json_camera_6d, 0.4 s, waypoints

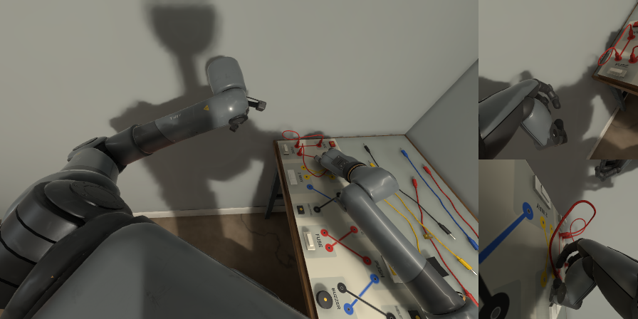R 332 18 664, 40 5 92, -68 -65 34, 9, tips 17 28 108, 26 64 108, 6 44 75, -13 41 67. L -6 -114 608, -13 66 74, -29 69 -67, 10, tips 17 -28 107, 26 -65 109, 6 -43 75, -13 -40 66. Base. Head 28 52. Camera 1392, -2 -61 -79
{"right": {"position": [0.332, 0.018, 0.664], "rotation": [-0.610, 0.761, 0.222, -0.684, -0.647, 0.336], "gripper": 0.009, "thumb": [0.017, 0.028, 0.108], "index": [0.026, 0.064, 0.108], "middle": [0.006, 0.044, 0.075], "ring": [-0.013, 0.041, 0.067]}, "left": {"position": [-0.006, -0.114, 0.608], "rotation": [0.948, 0.302, -0.105, -0.292, 0.687, -0.665], "gripper": 0.010, "thumb": [0.017, -0.028, 0.107], "index": [0.026, -0.065, 0.109], "middle": [0.006, -0.043, 0.075], "ring": [-0.013, -0.040, 0.066]}, "base": [0.000, 0.000, 0.000], "head": [0.490, 0.908]}

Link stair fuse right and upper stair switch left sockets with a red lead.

{"right": {"position": [0.332, 0.018, 0.664], "rotation": [-0.611, 0.761, 0.218, -0.684, -0.646, 0.339], "gripper": 0.005, "thumb": [0.017, 0.032, 0.108], "index": [0.025, 0.061, 0.109], "middle": [0.006, 0.044, 0.075], "ring": [-0.013, 0.041, 0.066]}, "left": {"position": [-0.007, -0.114, 0.608], "rotation": [0.948, 0.301, -0.105, -0.292, 0.687, -0.665], "gripper": 0.009, "thumb": [0.017, -0.028, 0.108], "index": [0.026, -0.065, 0.109], "middle": [0.006, -0.043, 0.075], "ring": [-0.013, -0.040, 0.066]}, "base": [0.000, 0.000, 0.000], "head": [0.489, 0.908]}
